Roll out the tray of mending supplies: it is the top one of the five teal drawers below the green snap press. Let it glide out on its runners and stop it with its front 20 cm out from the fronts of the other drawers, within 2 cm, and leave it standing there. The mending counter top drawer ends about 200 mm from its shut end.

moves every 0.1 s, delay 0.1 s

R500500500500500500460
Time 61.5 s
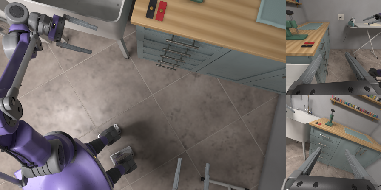C588 R544692207521532592596476486080e455609136 L458700313591535479480493402080e420619250

R499502505499499499460
R499504513498498497460
R498508526496496493500
R497513539494494489500
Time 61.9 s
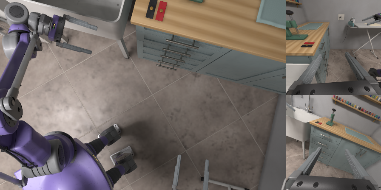C588 R543694213520534592595470490080e457609135 L458700313591535479480493402080e420619250

R497516547493492487500
R497517549492492487460
R497517549492492487468
R496518548492492487500
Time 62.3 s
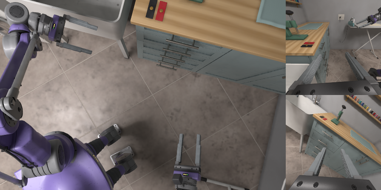C588 R542701233517540590588452505036e469610138 L458700313591535479480493402080e420619250

R497518548492492487500
R498518548492492487500
R498518548492492487500
R498518548492492487500
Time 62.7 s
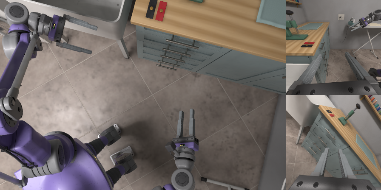C588 R541709254515548586576438521031e480613148 L458700313591535479480493402080e420619250

R498519548493492487500
R499519548493492487500
R499520547492492487500
R499520547492492487500
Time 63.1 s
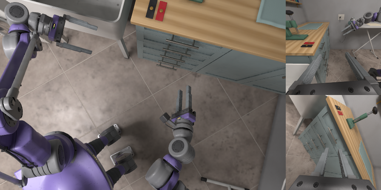C588 R541717275515555582559428537031e488619162 L458700313591535479480493402080e420619250

R500521546492492487500
R501522546492492487500
R501523546492492487500
R502524545493492488500
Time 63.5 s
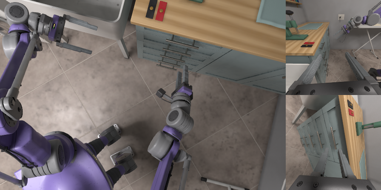C588 R541725292516561578542424550031e492625173 L458700313591535479480493402080e420619250

R503524542493492488500
R504524537493493488500
R504520529495494491500
R504515518497496494500
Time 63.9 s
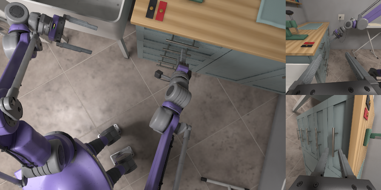C588 R543736311518566573521425563031e495640189 L458701313591535479480493402080e420619250

R502508509498498497500
hold
R500500500
hold
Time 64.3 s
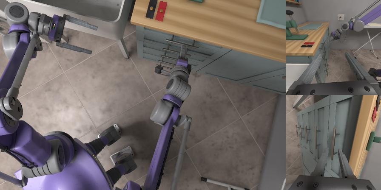C588 R544738313519567572517426565031e496642191 L458700313591535479480493402080e420619250

hold
R501503503
R502507508
R503513514
R504518519
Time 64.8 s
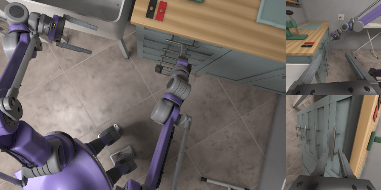C588 R544741315519567572517426564031e497646194 L458700313591535479480493402080e420619250

R505519521
R505518519
R503514514
R502508509
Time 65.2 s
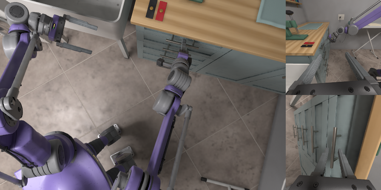C588 R546748324519567572518426565031e498656200 L458701313591535479480493402080e420619250

R501504505
R501502502
hold
hold
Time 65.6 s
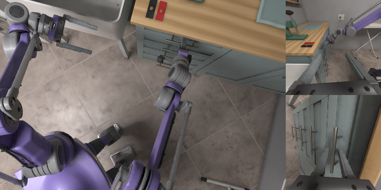C588 R547750326519567572518426564031e498658201 L458700313591535479480493402080e420619250

R500500500500500500469
hold
hold
hold
hold
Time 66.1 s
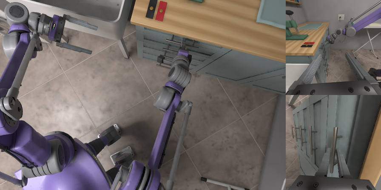C588 R547750326519567572517426565012e498658201 L458701313591535479480493402080e420619250

hold
R500499499
R499499496
R498499491
R496499482
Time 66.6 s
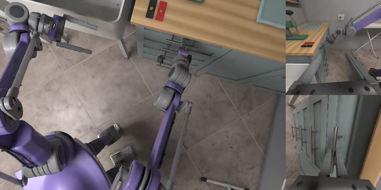C588 R547750325519567572517426564012e498657200 L458701313591535479480493402080e420619250

R493499471
R490500458
R489500454
R489500456
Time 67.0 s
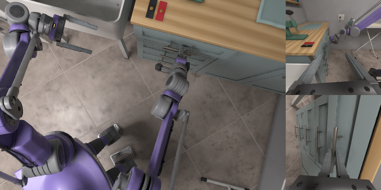C588 R543750313519566572517425564012e498647194 L458701313591535479480493402080e420619250

R489500457499500500500
R489500456
R489500457
R490500460
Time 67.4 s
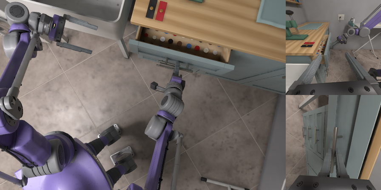C588 R539750295519566572517425564012e497639187 L458701313591535479480493402080e420619250

R491500464
R493500470
R494500477
R496500485
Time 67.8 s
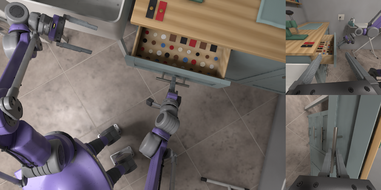C588 R535750281519566572517425564012e496634182 L458701313591535479480493402080e420619250

R498500491
R499500496
hold
hold
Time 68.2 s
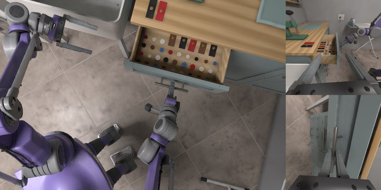C588 R534750277519567572517425564012e496633182 L458701313591535479480493402080e420619250

R500500499500500500523
hold
hold
hold
hold
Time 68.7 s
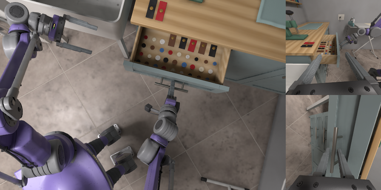C588 R534750277519567572517425564035e496633181 L458700313591535479480493402080e420619250

hold
R500499500
R499496497
R498492492
R496486485
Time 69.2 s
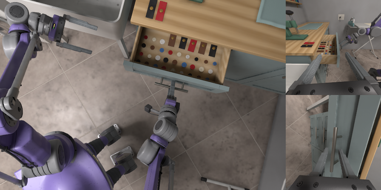C588 R534748275519567572517425564035e495632180 L458701313591535479480493402080e420619250

R495479480
R494473475
R493469473
R493467473
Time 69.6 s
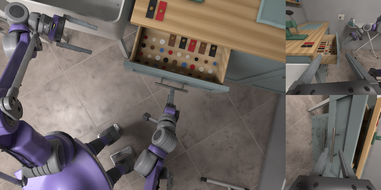C588 R531737265519567572517425564035e489622168 L458700313591535479480493402080e420619250

R494469476
R495477482
R497485490
R499493496
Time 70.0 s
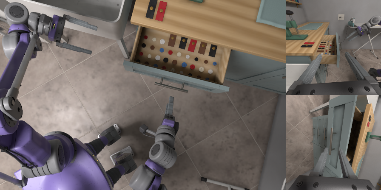C588 R529727257519567572517425564035e482615156 L458700313591535479480493402080e420619250

hold
hold
hold
hold
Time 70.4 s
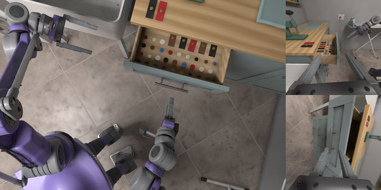C588 R529727257519567572517425564035e482615155 L458700313591535479480493402080e420619250

hold
hold
hold
hold
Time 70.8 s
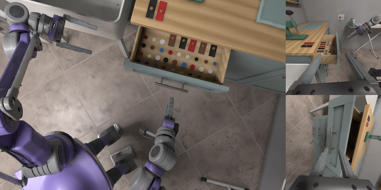C588 R529727257519567572517425564035e482615156 L458700313591535479480493402080e420619250

done
